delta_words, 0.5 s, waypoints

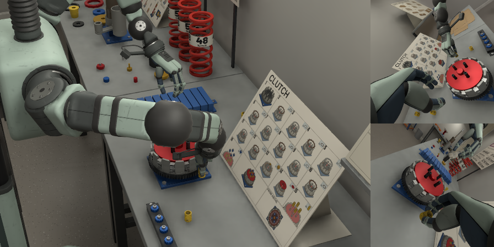R 36 966 1179, 1 100 0, -8 0 100, 11, tips 13 28 105, 20 51 106, 5 51 105, -8 34 49. L -53 861 1407, 4 98 -18, -85 12 51, 30, tips 12 -18 104, 20 -61 106, 6 -61 105, -8 -34 55. Base. Camera 1054, -1 57 82, 100 1 0

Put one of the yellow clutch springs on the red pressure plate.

R left 26 up 72 away 76 tipaway 0 close 11t501515495i499492497m500493497r500501498 L right 0 close 1t500500500i500500500m500501500r500500500 B500500500
